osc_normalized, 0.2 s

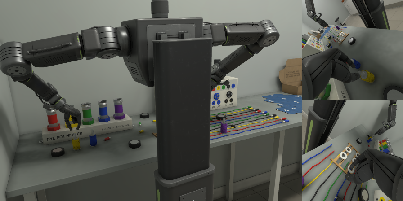R 202 -320 134, 1 1 -100, -3 100 1, 9, tips 13 24 104, 13 54 106, 6 37 62, -9 34 56, -18 33 50. L 321 329 110, 0 0 -100, 30 95 0, 8, tips 12 -25 105, 13 -54 105, 5 -37 62, -8 -34 55, -18 -33 50. Base. Camera -825 452 528, 88 -40 -27, -43 -90 -4

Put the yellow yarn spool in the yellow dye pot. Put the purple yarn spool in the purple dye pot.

[-0.208, -0.183, -0.063, -0.003, -0.004, 0.129, 0.78, 0.000, 0.000, 0.000, 0.000, 0.000, 0.000, 0.000, 0.000, 0.000, 0.000, 0.000, 0.000, 0.000, 0.000, 0.000, 0.000, -0.002, 0.001, 0.000, 0.000, 0.000, 0.80, 0.000, 0.000, 0.000, 0.000, 0.000, 0.000, 0.000, 0.000, 0.000, 0.000, 0.000, 0.000, 0.000, 0.000, 0.000, 0.000, 0.000, 0.000]
